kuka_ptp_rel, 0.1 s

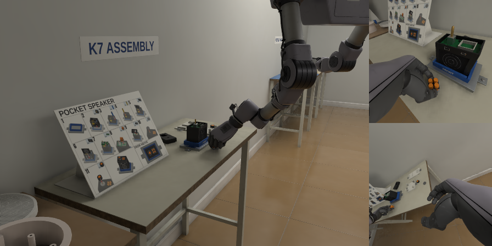R joints 25 0 68 53 -96 7, 475 -77 193, -66 63 -41, 75 48 -46, 43, tips 15 18 124, 23 76 126, 5 76 125, -11 40 66, -27 37 59. L joints -32 3 85 -49 -48 146, 218 388 19, 46 1 -89, 20 -97 10, 8, tips 14 -30 124, 22 -62 125, 5 -44 73, -11 -40 65, -27 -38 58. Torso joints 654. Base. Camera -999 869 491, 93 -26 -27, -27 -96 0

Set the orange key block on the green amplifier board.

R: GRIP(43.3)
L: PTP_REL {A1 -0.36, A2 -0.04, A3 1.20, A4 0.51, A5 -0.57, A6 -0.82}
L: GRIP(0.0)
L: SET_thumb({thumb_x 0.3, thumb_y -1.2, thumb_z -0.4})
L: SET_index({index_x 0.0, index_y 1.1, index_z -0.6})
L: SET_middle({middle_x 0.0, middle_y -0.1, middle_z -1.6})
L: SET_ring({ring_x 0.0, ring_y 0.0, ring_z -1.4})
L: SET_little({little_x 0.0, little_y 0.0, little_z -1.4})
